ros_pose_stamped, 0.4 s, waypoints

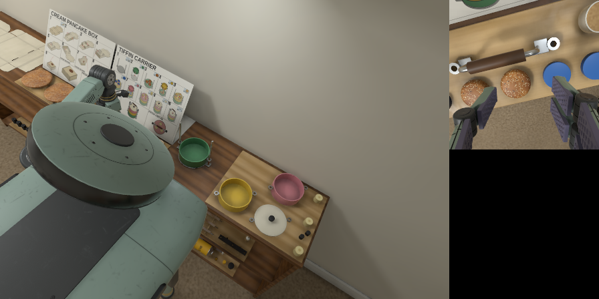R 472 440 99, 0 -1 -100, -23 -97 1, 62. Base. Camera -34 -275 1037, 57 21 -79, 52 -84 15
pose: {position: {x: 0.4725, y: 0.4396, z: 0.0989}, orientation: {x: 0.993, y: -0.118, z: 0.001, w: 0.003}}
gripper: {position: 0.0623}
base: {forward: 0.0000, left: 0.0000, turn_left: 0.000}

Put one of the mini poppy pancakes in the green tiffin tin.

pose: {position: {x: 0.4694, y: 0.4550, z: 0.0810}, orientation: {x: 0.995, y: -0.100, z: -0.002, w: 0.000}}
